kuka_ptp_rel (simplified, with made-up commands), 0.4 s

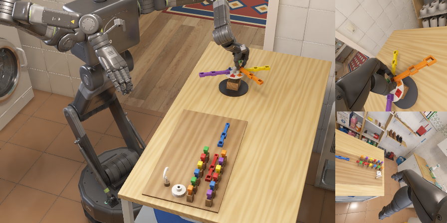R joints -13 135 31 114 107 -55 49, 433 -257 377, 0 0 -100, 100 0 0, 96, tips 15 -12 123, 21 106 124, 4 106 125, -13 107 122, -28 104 102. L joints 98 57 -107 103 64 -103 131, 449 397 139, 0 0 -100, -6 -100 0, 3, tips 16 -35 124, 17 -60 125, 7 -45 63, -10 -43 55, -22 -42 50. Torso joints 373. Base. Camera 1574 -1040 1352, -58 51 -63, 68 73 -3

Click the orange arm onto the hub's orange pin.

L: PTP_REL {A1 -1.78, A2 2.26, A3 0.12, A4 3.06, A5 -2.82, A6 2.57, A7 5.44}
L: GRIP(0.0)
